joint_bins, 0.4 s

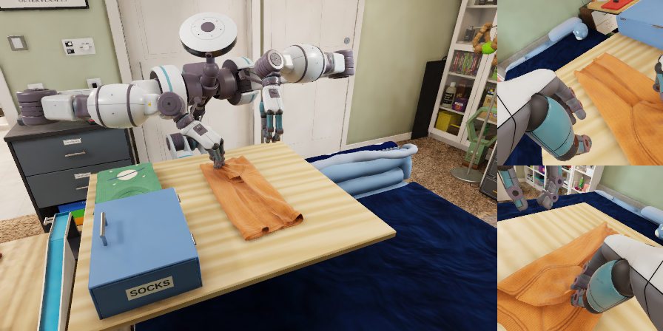R joints -28 104 71 138 77 -54 60, 579 -185 918, -6 28 -96, 97 24 1, 0, tips 22 47 154, 31 65 156, 6 59 153. L joints 141 40 -85 125 74 -79 74, 642 -14 1002, -3 -10 -99, -96 27 0, 30, tips 21 -33 153, 30 -83 155, 6 -83 154. Torso joints 264. Base. Camera 1467 -595 1407, -76 46 -46, 53 85 -2

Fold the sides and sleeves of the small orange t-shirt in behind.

128 133 125 130 117 121 130 0 128 128 128 128 128 128 128 128 128 128 128 128 128 128 128 128 65 128 128 128 128 128 128 128 128 128 128 128 128 128
